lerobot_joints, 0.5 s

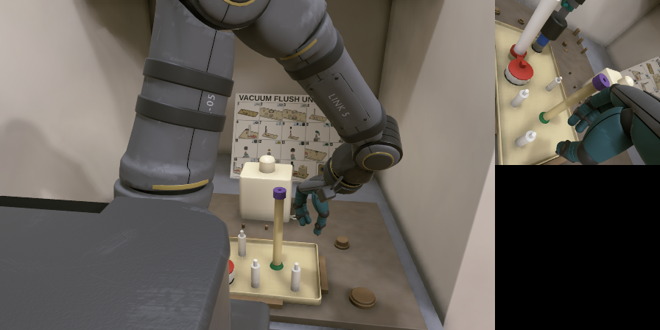R joints 29 9 -20 127 51 55 -122, 342 -161 181, 0 -1 -100, 78 62 0, 22, tips 13 21 104, 18 56 105, 3 57 105. Torso joints 573. Base. Camera -224 -122 541, 91 12 -40, 13 -99 0
{"j1.pos": 29.1, "j2.pos": 9.0, "j3.pos": -20.4, "j4.pos": 127.3, "j5.pos": 51.5, "j6.pos": 55.2, "j7.pos": -122.5, "grip.pos": 28, "thumb_x.pos": 13.1, "thumb_y.pos": 21.4, "thumb_z.pos": 104.5, "index_x.pos": 17.6, "index_y.pos": 55.7, "index_z.pos": 104.7, "middle_x.pos": 3.4, "middle_y.pos": 57.0, "middle_z.pos": 105.0, "t1.pos": 573.5, "forward.pos": 0.0, "left.pos": 0.0, "turn_left.pos": 0.0}

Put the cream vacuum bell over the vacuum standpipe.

{"j1.pos": 20.4, "j2.pos": -1.6, "j3.pos": -10.7, "j4.pos": 122.5, "j5.pos": 30.0, "j6.pos": 27.9, "j7.pos": -46.1, "grip.pos": 64, "thumb_x.pos": 13.1, "thumb_y.pos": 7.4, "thumb_z.pos": 104.5, "index_x.pos": 17.6, "index_y.pos": 71.7, "index_z.pos": 105.7, "middle_x.pos": 3.4, "middle_y.pos": 71.0, "middle_z.pos": 105.0, "t1.pos": 573.5, "forward.pos": -0.1, "left.pos": 0.0, "turn_left.pos": 0.0}
